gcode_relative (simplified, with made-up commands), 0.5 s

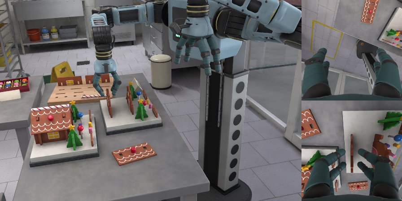R 465 -68 118, 1 -1 -100, -94 33 -1, 28, tips 19 -22 131, 19 22 131, -19 22 131, -19 -22 131. L 358 328 300, 0 0 -100, 0 -100 0, 112, tips 19 66 131, 19 -66 131, -19 -66 131, -19 66 131. Base. Camera 916 945 563, -49 -77 -41, -83 56 -4

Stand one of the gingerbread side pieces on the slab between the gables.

T1 G91 G1 X0.6 Y-20.3 Z54.9 A-0.2 B0.1 C4.3 S27.9
